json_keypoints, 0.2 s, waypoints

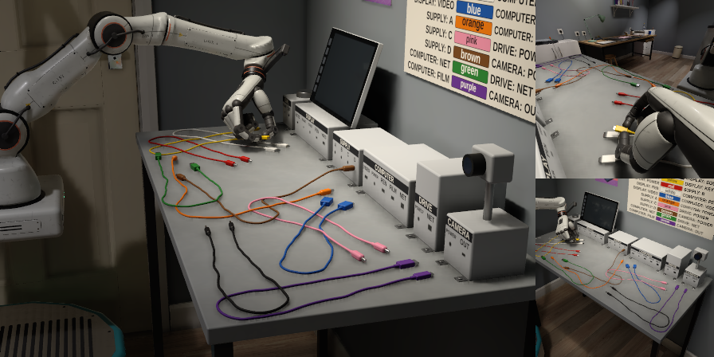R 698 -89 819, 28 -51 -82, -89 -46 -1, 0, tips 24 53 154, 26 80 156, 9 64 91, -14 59 81, -31 58 74. Base. Camera 262 -1905 1327, 23 92 -31, 97 -24 -1
{"arm": {"points": [664.7, -28.4, 916.9, 706.6, -84.6, 819.0, 688.9, -93.8, 818.7], "thumb": [24.3, 52.6, 153.8], "index": [26.0, 80.0, 155.6], "middle": [9.1, 63.6, 90.7], "ring": [-14.1, 59.4, 81.5], "little": [-31.0, 58.5, 73.7]}, "base": [0.0, 0.0, 0.000]}

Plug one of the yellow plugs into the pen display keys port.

{"arm": {"points": [664.7, -28.1, 920.4, 706.9, -83.1, 821.9, 689.2, -92.5, 821.7], "thumb": [27.3, 72.5, 144.0], "index": [29.8, 61.7, 145.3], "middle": [9.1, 63.8, 90.3], "ring": [-14.1, 61.3, 80.2], "little": [-30.6, 58.5, 73.3]}, "base": [-0.2, 0.0, 0.000]}
